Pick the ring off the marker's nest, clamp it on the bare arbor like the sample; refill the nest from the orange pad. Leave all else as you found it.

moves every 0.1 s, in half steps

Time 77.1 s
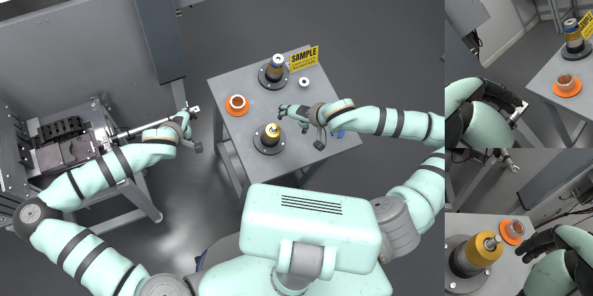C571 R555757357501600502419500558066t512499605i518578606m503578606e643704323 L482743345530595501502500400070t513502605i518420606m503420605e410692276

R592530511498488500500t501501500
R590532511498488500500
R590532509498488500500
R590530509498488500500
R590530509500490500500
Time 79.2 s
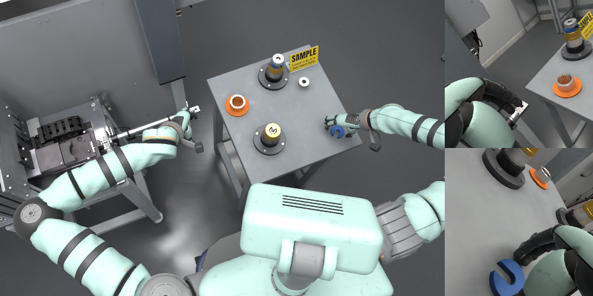C571 R595785362500600500410500544054t513505605i518572606m503572606e653697308 L482743345530595501502500400070t513502605i518420606m503420605e410692276

Rt500504500i500496500m500494500
Rt500504500i500496500
Ri500496500m500494500
Rt500504500i500495500m500494500
Rt500504500i500495500m500494500
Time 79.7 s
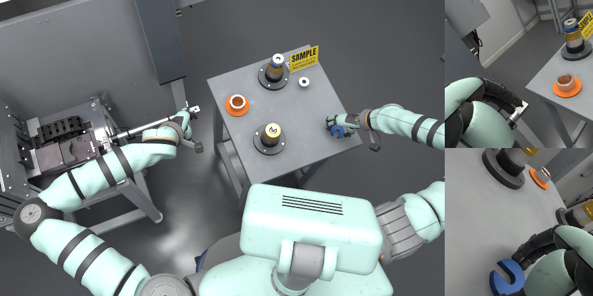C571 R595785362500600500410500544042t513510605i518565606m503564606e653697308 L482743345530595501502500400070t513502605i518420606m503420605e410692276

Rt500504500i500495500m500494500
Rt500501500i500499500m500499500
Rt500508499i500495499m500497499
Rt501516497i500491498m500495498
Rt501520496i500488497m500493498
hold
Rt501520496i499487497m500492498
hold
R500496498
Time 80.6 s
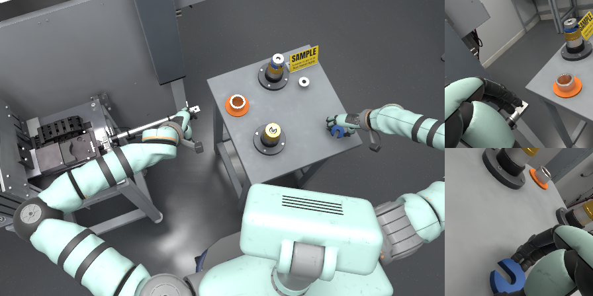C571 R595785362500600500410500544037t513513604i518563605m503562605e653697308 L482743345530595501502500400070t513502605i518420606m503420605e410692276

R500492498
R498488498
R494476496500498500500
R486464496
R464456493500496500500
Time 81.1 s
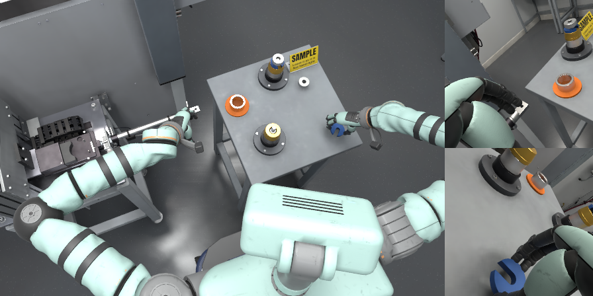C571 R593779362500600500410500543037t513513604i518563605m503562605e653694308 L482743345530595501502500400070t513502605i518420606m503420605e410692276

R442452488500492500500
R430448488500490500500
R426446488500488500500
R424444488500488500500
R422442486500488500500
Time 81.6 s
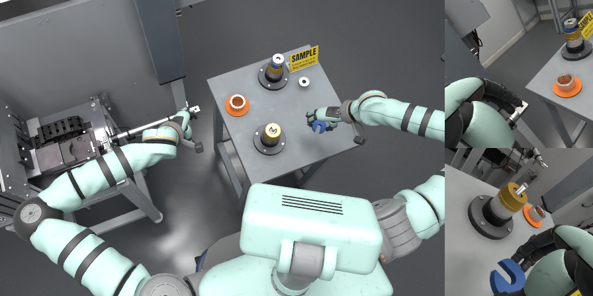C571 R573766359501600500406500533037t513513604i518563605m503562605e651692313 L482743345530595501502500400070t513502605i518420606m503420605e410692276

R422442486500488500500
R422442488500490502500
R424442488500490502500
R424446486500488500500
R422458486500490500500
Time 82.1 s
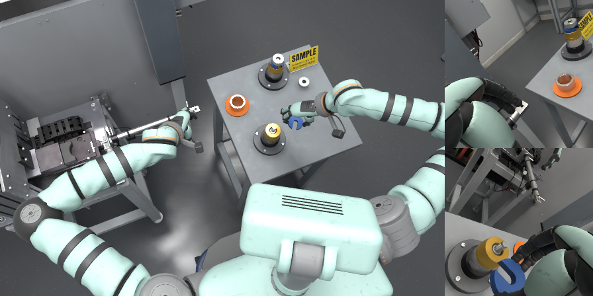C571 R552751356501600500403501523037t513513604i518563605m503562605e643697323 L482743345530595501502500400070t513502605i518420606m503420605e410692276

R422476486500492502500
R436504488500494502500
R454526491
R478520495
R494504496
